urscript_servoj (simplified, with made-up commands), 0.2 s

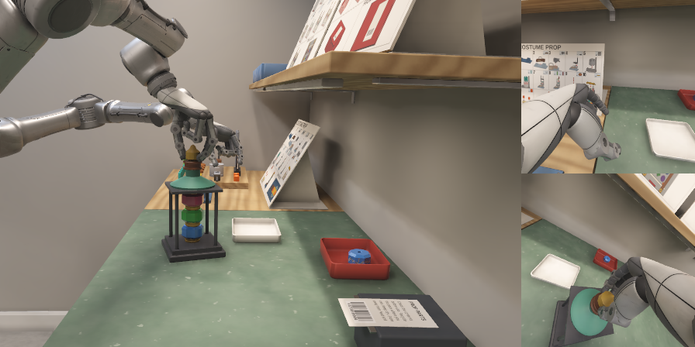R joints 135 56 -109 98 -83 82 -87, 583 -132 225, 0 0 -100, 84 -54 0, 23, tips 15 29 134, 26 68 135, 6 69 135, -11 45 62. L joints 88 65 -73 103 75 -50 84, 755 151 161, 7 -53 -84, -99 -12 0, 40, tips 12 -12 134, 16 -89 135, 7 -47 80, -11 -43 71. Torso joints 519. Base. Camera 353 -1077 360, 38 91 -18, 93 -38 3
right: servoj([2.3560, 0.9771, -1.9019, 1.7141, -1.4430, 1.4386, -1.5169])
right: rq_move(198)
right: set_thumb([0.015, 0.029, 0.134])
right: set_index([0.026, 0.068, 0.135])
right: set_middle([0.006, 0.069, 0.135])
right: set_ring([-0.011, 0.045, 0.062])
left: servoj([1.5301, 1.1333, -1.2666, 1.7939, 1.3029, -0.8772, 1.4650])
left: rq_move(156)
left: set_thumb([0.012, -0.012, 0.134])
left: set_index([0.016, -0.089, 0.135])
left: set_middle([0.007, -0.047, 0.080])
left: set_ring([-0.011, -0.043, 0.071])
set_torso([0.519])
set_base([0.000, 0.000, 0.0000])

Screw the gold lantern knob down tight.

right: servoj([2.3555, 0.9771, -1.9027, 1.7157, -1.4438, 1.4409, -1.5163])
right: rq_move(235)
right: set_thumb([0.016, 0.054, 0.126])
right: set_index([0.023, 0.054, 0.131])
right: set_middle([0.006, 0.058, 0.131])
right: set_ring([-0.011, 0.046, 0.060])
left: rq_move(157)
left: set_thumb([0.013, -0.012, 0.134])
left: set_index([0.017, -0.090, 0.135])
set_base([0.000, 0.000, -0.0001])
